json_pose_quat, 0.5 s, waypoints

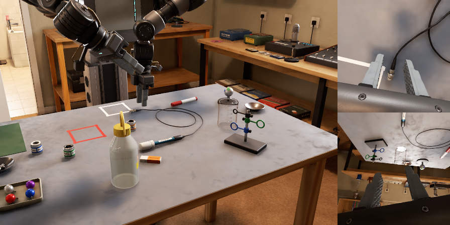R 723 -204 269, 8 73 -68, -96 -14 -26, 40. L 409 -37 39, 0 -7 -100, 100 1 0, 36. Base. Camera 1539 -573 504, -80 47 -38, 51 86 0
{"right": {"position": [0.723, -0.204, 0.269], "rotation": [0.341, -0.726, 0.560, 0.209], "gripper": 0.040}, "left": {"position": [0.409, -0.037, 0.039], "rotation": [0.023, 0.703, 0.710, -0.026], "gripper": 0.036}, "base": [0.000, 0.000, 0.000]}

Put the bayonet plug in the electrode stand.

{"left": {"position": [0.412, -0.034, 0.015], "rotation": [0.024, 0.703, 0.711, -0.026]}}
